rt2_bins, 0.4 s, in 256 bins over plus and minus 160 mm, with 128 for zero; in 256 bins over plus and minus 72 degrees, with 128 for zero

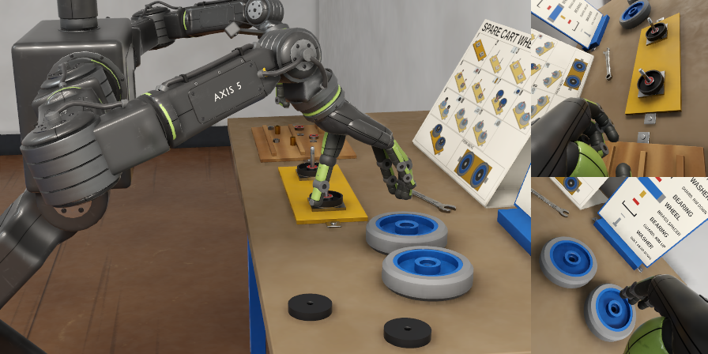R 417 -375 129, 0 -1 -100, 97 25 0, 96, tips 15 -12 123, 21 106 124, 4 106 125, -13 107 122, -28 104 102. L 410 264 89, 1 -2 -100, -56 83 -2, 15, tips 17 -26 107, 18 -68 107, 6 -43 74, -10 -41 65, -22 -40 59. Base. Camera 200 -1458 508, 8 95 -31, 100 -9 -2

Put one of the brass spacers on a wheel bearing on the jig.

0 128 128 128 128 128 128 0 128 128 128 128 128 128 128 128 128 128 128 128 128 128 128 121 200 127 128 128 116 216 128 128 128 128 128 128 128 128 128 128 128 129 129 129 129 128 128 128
